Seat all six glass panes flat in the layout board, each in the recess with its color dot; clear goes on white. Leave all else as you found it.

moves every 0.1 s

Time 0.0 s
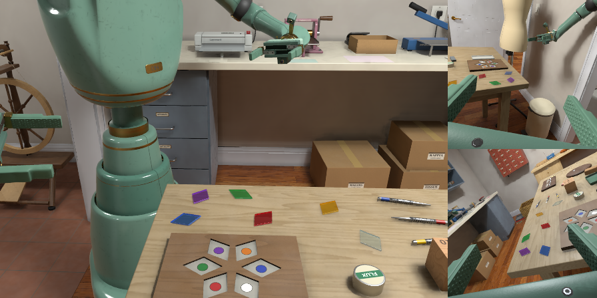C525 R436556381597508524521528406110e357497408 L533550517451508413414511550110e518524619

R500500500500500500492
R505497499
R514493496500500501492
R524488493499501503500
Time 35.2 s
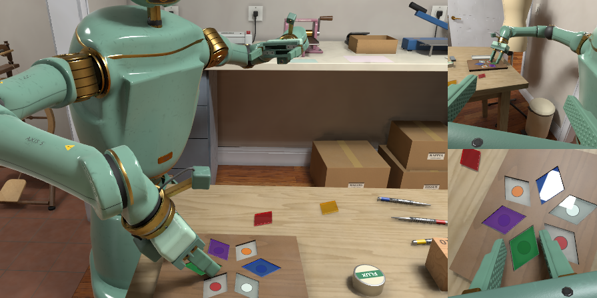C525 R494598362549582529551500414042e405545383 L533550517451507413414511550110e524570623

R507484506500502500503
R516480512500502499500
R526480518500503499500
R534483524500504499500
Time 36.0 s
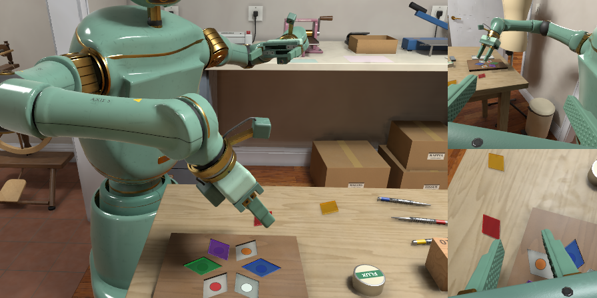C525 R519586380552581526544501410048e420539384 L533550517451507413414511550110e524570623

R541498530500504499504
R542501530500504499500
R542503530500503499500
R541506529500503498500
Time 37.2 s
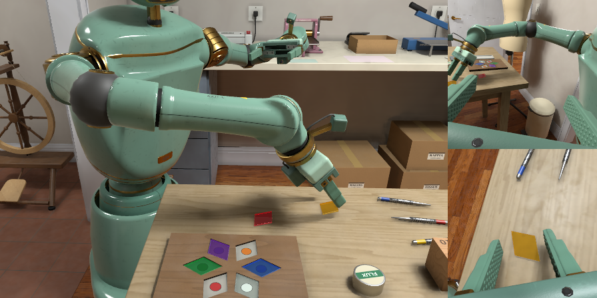C525 R555595406557580520532500405052e452542393 L533550517451507413414511550110e524569623

hold
hold
hold
R499500500
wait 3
R501508501500501500494
R503516502500502500490
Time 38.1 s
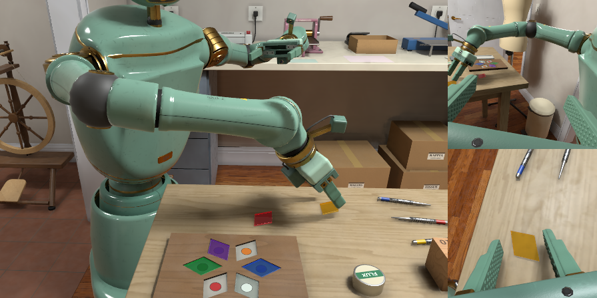C525 R555597406557580519532500405046e452542393 L533550517451507413414511550110e524569623

R503515502
R501508501
hold
R499501500
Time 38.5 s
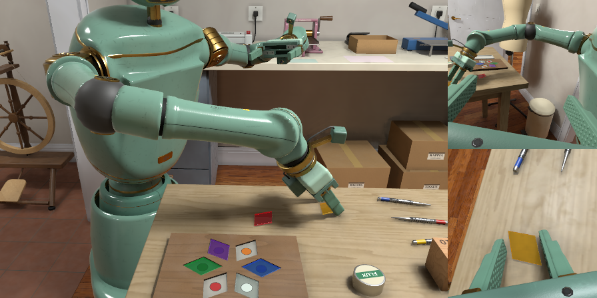C525 R556601406557580519530500405042e453545394 L533550517451507413414511550110e524569623

hold
R499501500500500500478
hold
hold
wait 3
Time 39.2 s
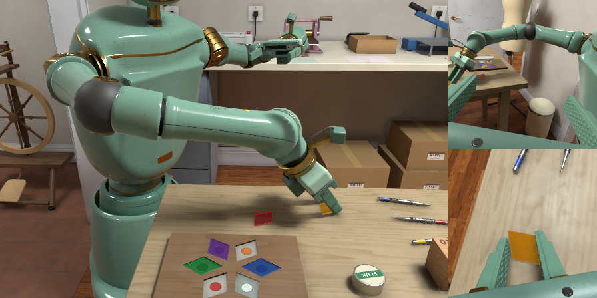C525 R555601406557580519530500405032e452545393 L533550517451507413414511550110e524569623

R498493499500499500504
R495485497
R488477491500499500500
R479475484500498500500
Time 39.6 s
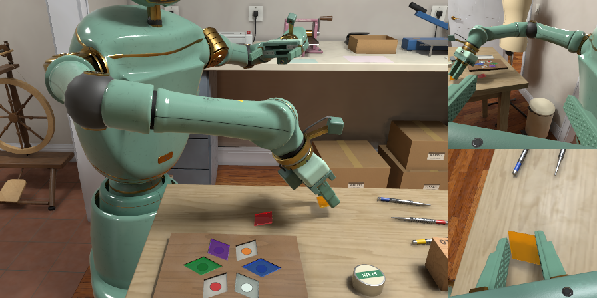C525 R552594403557580519532500405032e450542392 L533550517451507413414511550110e524569623

R471478478
R466483473500498500500
R463488471
R462492471500498501500
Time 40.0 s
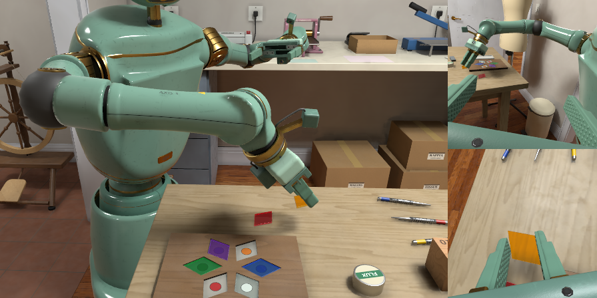C525 R537588392557580521534500406032e436539387 L533550517451507413414511550110e524569623

R461496470500498501500
R461500470501498500500
R461504470501498500500
R463508471500498500500
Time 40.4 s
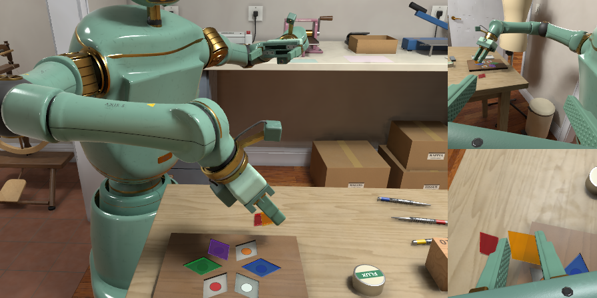C525 R521588379557579523537500407032e421541383 L533550517451507413414511550110e524569623

R468512475500498500500
R474514480500498501500
R483513487
R491512494e495502500
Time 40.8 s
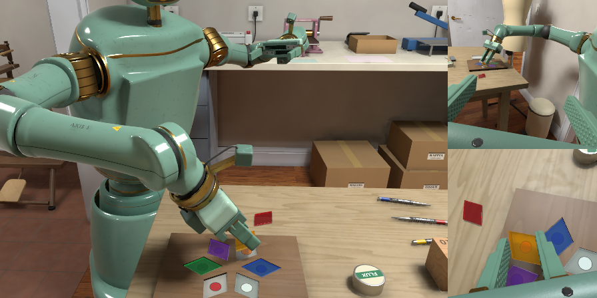C525 R511594371556580524539501408032e413545383 L533550517451507413414511550110e524569623

R496507497500500500500e498500500
R498502499
R499500500
hold
hold
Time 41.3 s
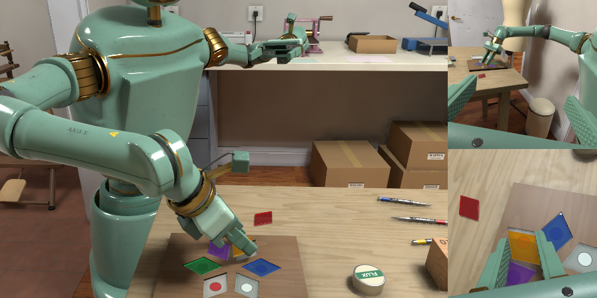C525 R510596370556580524539501408032e412545383 L533550517451507413414511550110e524570623

hold
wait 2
R501500501
hold
hold
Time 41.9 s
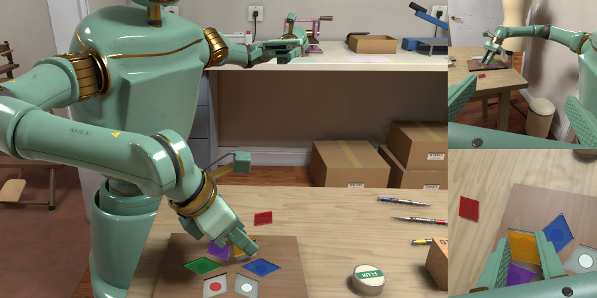C525 R511596371556580524539501408032e413545383 L533550517451507413414511550110e524570623

R499499500
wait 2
R502502502
R504504503
R503504502
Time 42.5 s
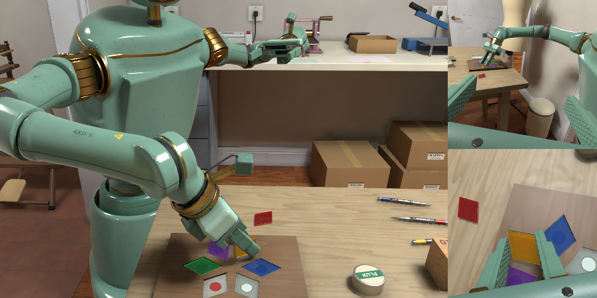C525 R512597371556580524539501408032e413545383 L533550517451507413414511550110e524570623

R501502501
R500501501
hold
hold
R499499500
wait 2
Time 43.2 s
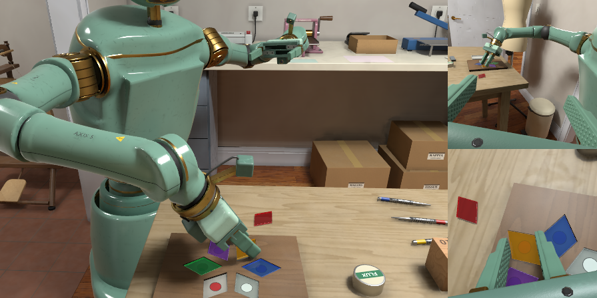C525 R512598371556580524539501408032e414546383 L533550517451507413414511550110e524570623

R500499500500500500510
hold
hold
hold
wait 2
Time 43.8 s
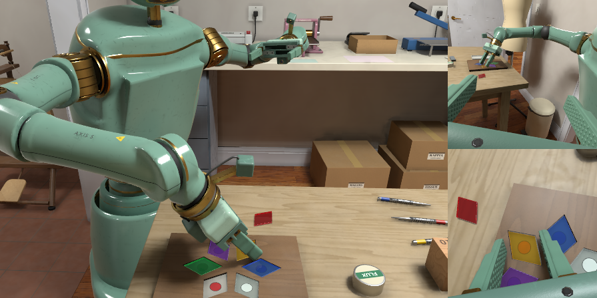C525 R512598371556580524539501408042e414546383 L533550517451507413414511550110e524570623

R501490506500501500506
R504481514500502500512
R509480528499504501500
R514486541499505501500
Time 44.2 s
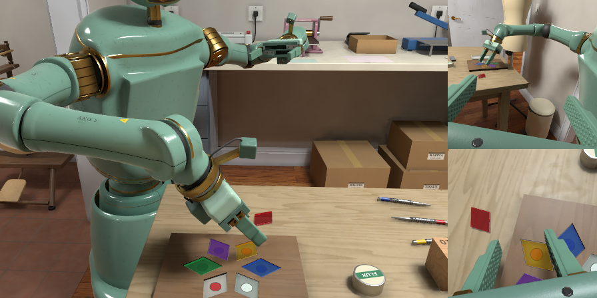C525 R514592378556580522536500407054e413543383 L533550517451507413414511550110e524570623

R516496546500505501500
R515505543500505501500e512493501
R510511531500504500500e511495501
R505512519500503500500e506501500
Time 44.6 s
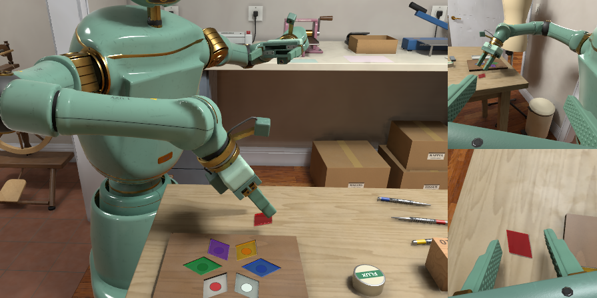C525 R520593395556581517529500404054e417539383 L533550517451507413414511550110e524570623

R501508508e503502500
hold
hold
hold
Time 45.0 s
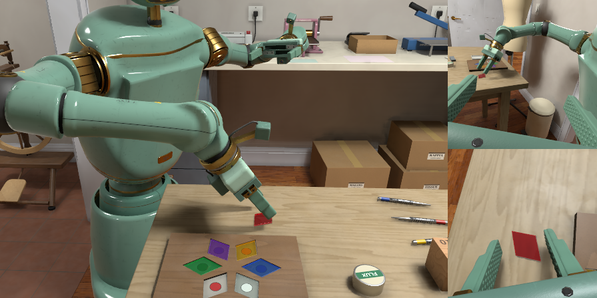C525 R521595397556581516528500404054e418540383 L533550517451507413414511550110e524570623

R502508500500500500492
R503516501500501500488
R502515501
R500508501
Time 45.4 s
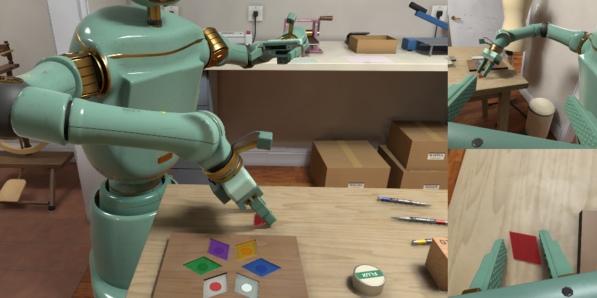C525 R522601397556581516527500404042e420542383 L533550517451507413414511550110e524570623

R500503500
hold
hold
R500500500500500500478
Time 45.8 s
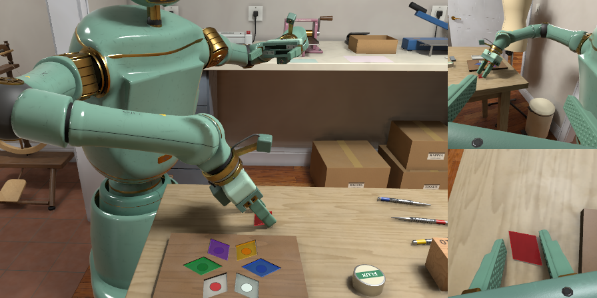C525 R522601397556581516527500404038e420542383 L533550517451507413414511550110e524570623

hold
hold
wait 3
R499492498500499500504
R497483494
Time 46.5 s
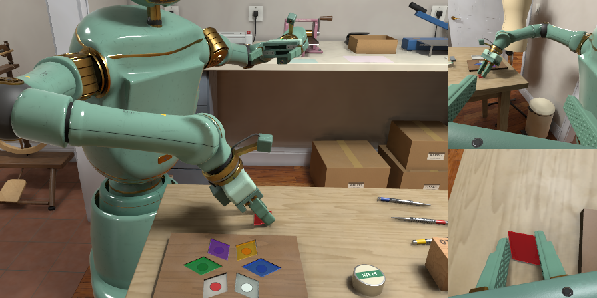C525 R522600397556581516527500404032e420542383 L533550517451507413414511550110e524570623

R492477485500498500500
R486476475500497500500
R481479465500497500500
R478483459500497500500
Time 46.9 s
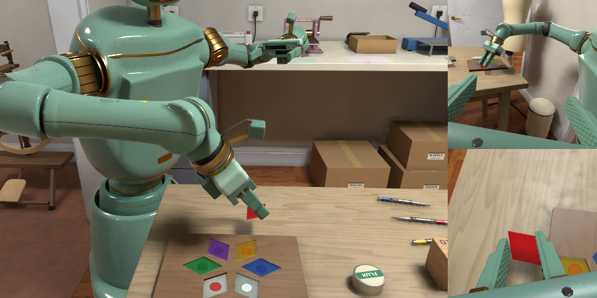C525 R516591386556581518531500405032e413540383 L533550517451507413414511550110e524570623

R477490455500497500500
R476496453500497500500
R476502454
R477505455499498500500
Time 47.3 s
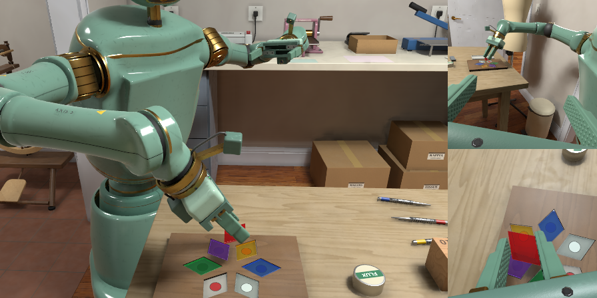C525 R506588367555580521535501406032e409542383 L533550517451507413414511550110e524570623

R479510461499497500500e503503499
R483514469500497500500
R489513480499498501500
R494512489499499501500
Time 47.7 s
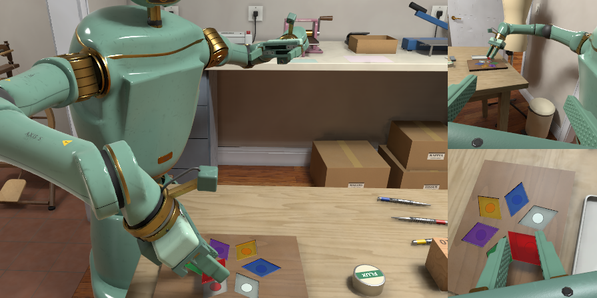C525 R499593353555580523539501408032e410544383 L533550517451507413414511550110e524570623

R497508495
hold
R500500500
hold
hold
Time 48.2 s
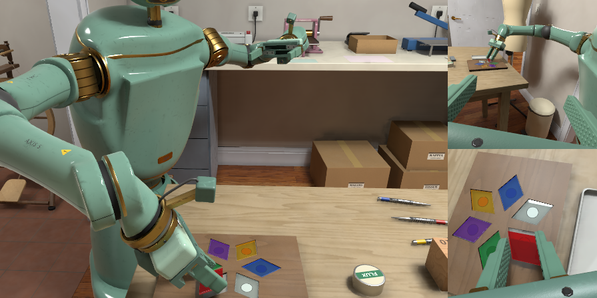C525 R498596352554581523539500408032e411545383 L533550517451507413414511550110e524570623

R502502502
R505504503500499500500
R504505502
hold
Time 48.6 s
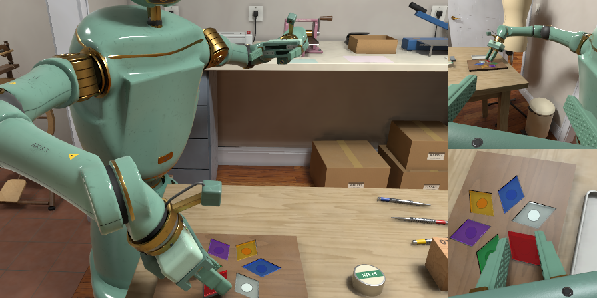C525 R500598352554581524540501408032e412546383 L533550517451507413414511550110e524570623

R500501500
hold
hold
hold
R499499500500500500510
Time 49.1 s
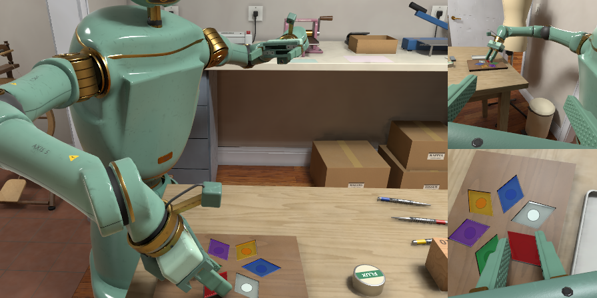C525 R500598352554581524540500408032e413546383 L533550517451507413414511550110e524570623

hold
hold
hold
hold
hold
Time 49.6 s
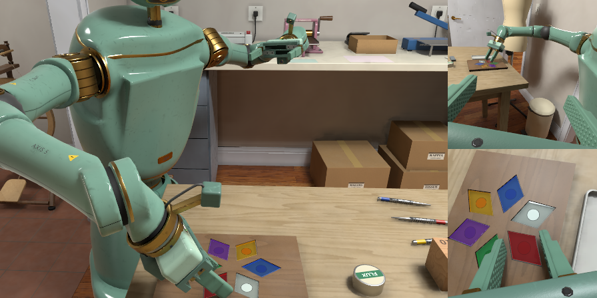C525 R500598352554581524540500408042e413546383 L533550517451507413414511550110e524570623

R499492501500503499500
R499483502500506499513
R497473504500509500500
R494467506500511500516
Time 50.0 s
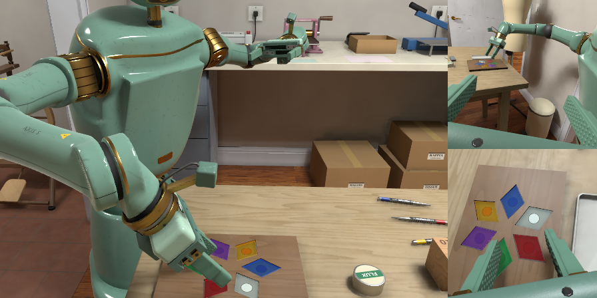C525 R499589353556581518530500405068e408543383 L533550517451507413414511550110e524570623

R491462512500512500500
R487461517500512500513
R483463521500511500500
R481466524500511500514
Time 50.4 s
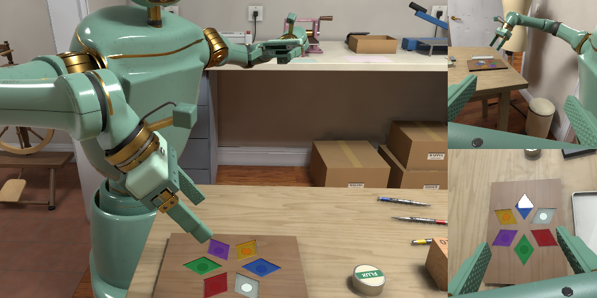C525 R493573361559581507512500401096e396539385 L533550517451507413414511550110e524570623

R482473523501512500500
R484480521501511500513
R487487516500508500500
R491492512500506500500
